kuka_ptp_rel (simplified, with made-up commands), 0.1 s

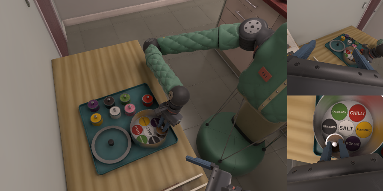R joints 63 41 -63 127 -123 98 60, 675 -95 64, 37 9 -92, 24 -97 1, 22. L joints 61 52 -38 115 -91 52 -6, 791 177 340, 52 -79 -33, -84 -54 -3, 110. Torso joints 540. Camera 950 249 950, -26 -51 -82, -89 46 -1

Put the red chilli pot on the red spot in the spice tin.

R: PTP_REL {A1 0.28, A2 -0.08, A3 0.19, A4 0.05, A5 0.36, A6 0.30, A7 0.07}
